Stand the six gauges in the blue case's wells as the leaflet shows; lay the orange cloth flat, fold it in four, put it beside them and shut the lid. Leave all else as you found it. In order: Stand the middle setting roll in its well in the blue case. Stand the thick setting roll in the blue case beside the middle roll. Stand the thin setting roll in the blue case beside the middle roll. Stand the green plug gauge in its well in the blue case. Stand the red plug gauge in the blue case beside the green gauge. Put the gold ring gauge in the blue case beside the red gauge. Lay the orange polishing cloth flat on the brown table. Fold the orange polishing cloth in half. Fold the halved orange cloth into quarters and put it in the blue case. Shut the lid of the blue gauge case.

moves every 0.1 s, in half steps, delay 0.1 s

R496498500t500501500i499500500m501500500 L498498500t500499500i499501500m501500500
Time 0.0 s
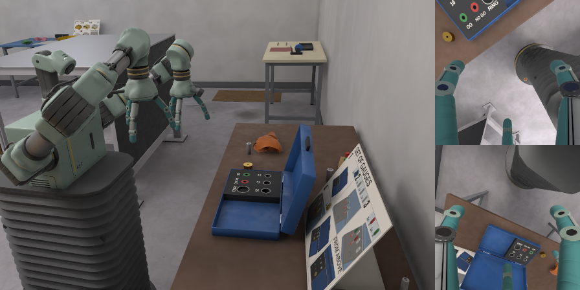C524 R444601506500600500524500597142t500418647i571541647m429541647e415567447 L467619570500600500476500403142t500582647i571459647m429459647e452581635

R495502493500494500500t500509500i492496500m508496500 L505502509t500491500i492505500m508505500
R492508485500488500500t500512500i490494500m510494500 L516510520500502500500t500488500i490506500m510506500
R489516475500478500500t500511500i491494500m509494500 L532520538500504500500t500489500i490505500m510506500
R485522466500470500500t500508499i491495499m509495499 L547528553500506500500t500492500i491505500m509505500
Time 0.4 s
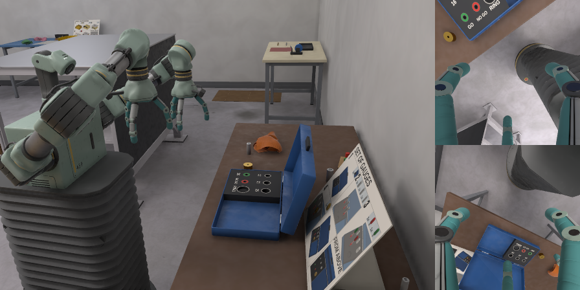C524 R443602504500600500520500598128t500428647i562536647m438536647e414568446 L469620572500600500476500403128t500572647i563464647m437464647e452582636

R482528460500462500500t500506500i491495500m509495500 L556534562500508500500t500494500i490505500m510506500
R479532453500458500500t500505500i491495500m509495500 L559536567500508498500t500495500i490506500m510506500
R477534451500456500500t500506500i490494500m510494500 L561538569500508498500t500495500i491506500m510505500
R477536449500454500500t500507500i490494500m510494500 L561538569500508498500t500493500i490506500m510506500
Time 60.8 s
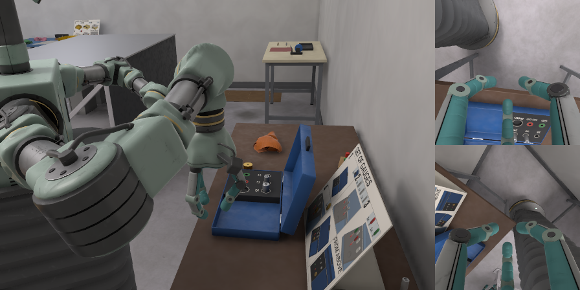C524 R495596391500600500400500502034t500475646i522512647m478512647e468552330 L449648535500600500452500588042t500529647i525486647m475486646e404577589

B489469524
B492477517
B495487511
B498495505
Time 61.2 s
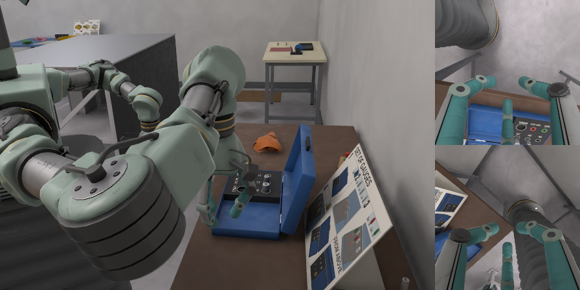C524 R499596385500600500400500495034t500475646i522512647m478512647e477552322 L443648526500600500447500585042t500529647i525486647m475486646e394577576

B498495507
B496490516
B493483528
B491476538
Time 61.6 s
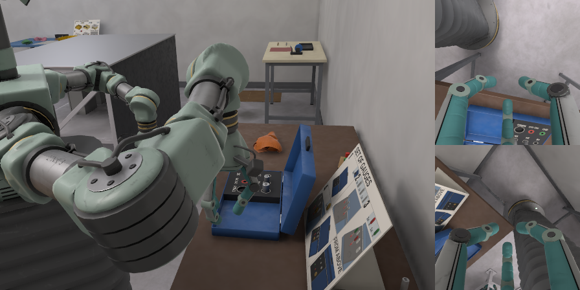C524 R500596388500600499400500492034t500475646i522512647m478512647e480552321 L440649527500600499444501583042t500529647i525486647m475486646e390577573

B489469547
B487464556
B485459564
B484455571
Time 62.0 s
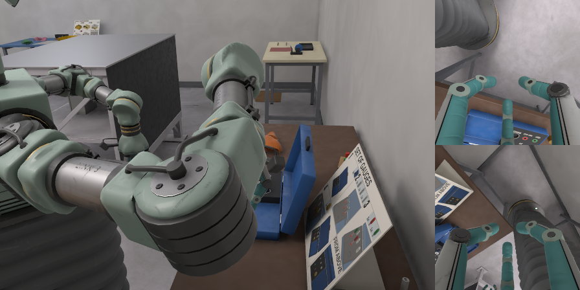C524 R507596389500600500403500478034t500475646i522512647m478512647e494553321 L428648518500600500433500574042t500529647i525486647m475486646e374577560

B483452577
B483450580
B482448582
B482447583
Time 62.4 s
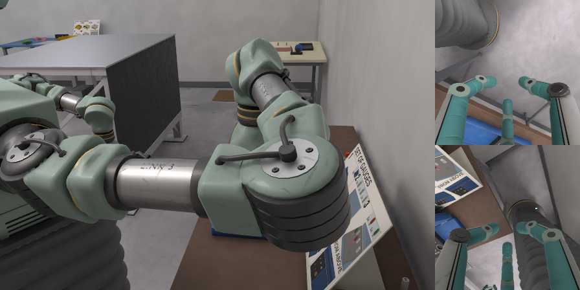C524 R517596398500600500411500454034t500475646i522512647m478512647e525552329 L408648503500600500416500555042t500529647i525486647m475486646e343577526

B482447584
B483448582
B483450578
B484453573
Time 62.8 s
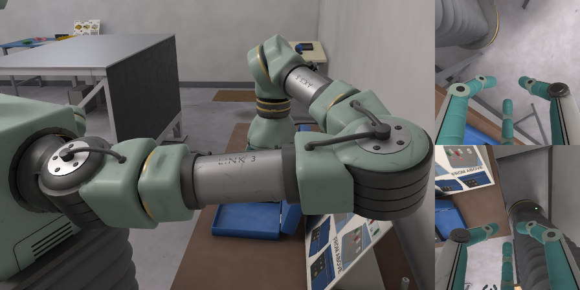C524 R525596406500600500423500436034t500475646i522512647m478512647e543552339 L396648486500600500407500536042t500529647i525486647m475486646e329577500

B485458567
B487463560
B488468551
B490473542
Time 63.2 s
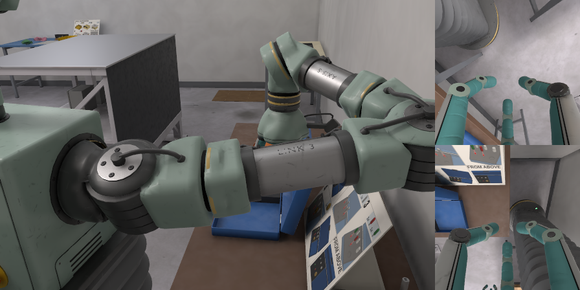C524 R530596415500600500436500423034t500475646i522512647m478512647e561552353 L388648469500600500402500518042t500529647i525486647m475486646e319577469

B492480532
B495487522
B497493511
hold
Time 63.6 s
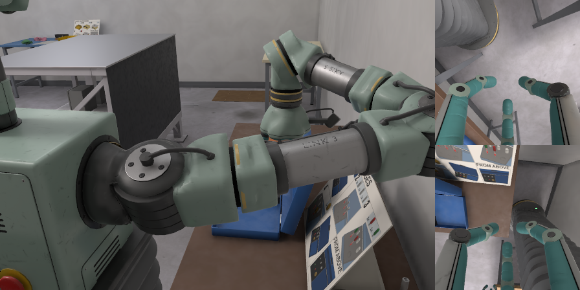C524 R531596419500600500443500418034t500475646i522512647m478512647e569552362 L386648461500600500400500510042t500529647i525486647m475486646e317577452

hold
hold
hold
L500496496
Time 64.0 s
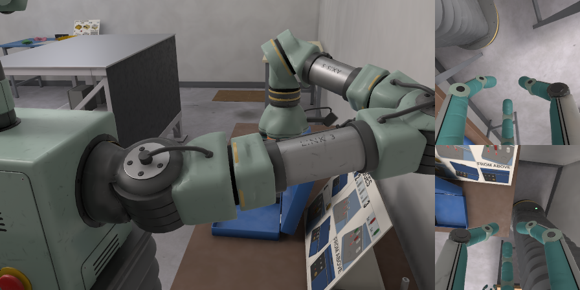C524 R531596419500600500443500418034t500475646i522512647m478512647e569552362 L385648461500600500400500510042t500529647i525486647m475486646e317577451

hold
hold
hold
hold
R503504490500506500500
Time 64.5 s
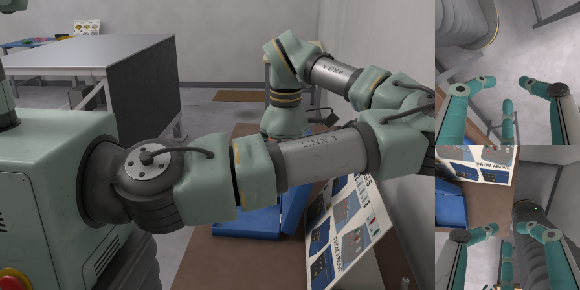C524 R531596419500600500443500418034t500475646i522512647m478512647e569552362 L386648461500600500400500510042t500529647i525486647m475486646e317577451

R510512479500514500500
R522522464500526500500
R529530455500536500500
R536536447500542500500
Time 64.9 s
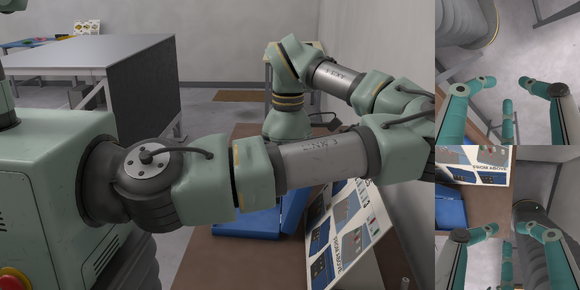C524 R533598416500600500437500422034t500475646i522512647m478512647e570554358 L385648461500600500400500510042t500529647i525486647m475486646e317577451

R536540445500544500500
R536540444500544500500
R536542444500544500500
R538540444500546500500
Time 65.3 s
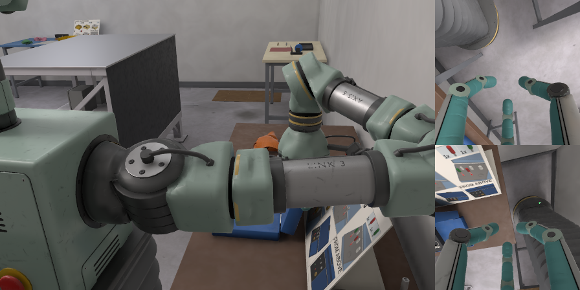C524 R539605407500600500419500441034t500475646i522512647m478512647e570561346 L386648461500600500400500510042t500529647i525486647m475486646e317577451

R538542444500546498500
R538540444500546498500
R538542446500544500500
R540542450500544500500
